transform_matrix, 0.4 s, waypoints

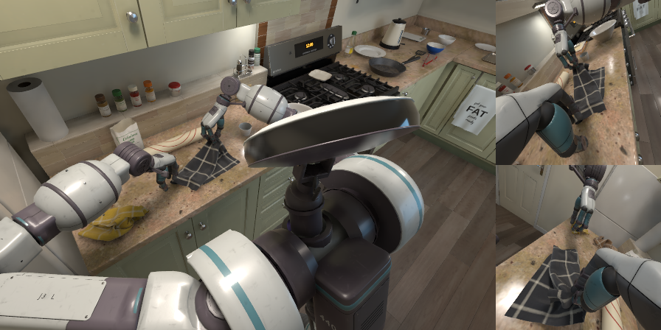R 763 -176 1021, 0 0 -100, -3 100 0, 0, tips 21 47 153, 30 62 155, 6 60 152. L 632 107 1028, 1 0 -100, -63 77 0, 38, tips 21 -29 153, 30 -87 155, 6 -87 154. Base. Camera -66 287 1796, 55 -45 -71, -60 -80 4
right matrix: -0.999 -0.034 0.001 0.763 -0.034 0.999 0.000 -0.176 -0.001 0.000 -1.000 1.021; gripper: 0.000; thumb: 0.021 0.047 0.153; index: 0.030 0.062 0.155; middle: 0.006 0.060 0.152
left matrix: -0.774 -0.633 0.009 0.632 -0.633 0.774 0.004 0.107 -0.010 -0.003 -1.000 1.028; gripper: 0.038; thumb: 0.021 -0.029 0.153; index: 0.030 -0.087 0.155; middle: 0.006 -0.087 0.154
base: 0.000 0.000 0.000

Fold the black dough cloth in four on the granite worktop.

right matrix: -0.999 -0.033 0.004 0.786 -0.033 0.999 -0.003 -0.182 -0.004 -0.003 -1.000 1.000; thumb: 0.026 0.081 0.137; index: 0.028 0.038 0.143; middle: 0.007 0.054 0.148
left matrix: -0.775 -0.632 0.009 0.631 -0.632 0.775 0.004 0.107 -0.010 -0.003 -1.000 1.028
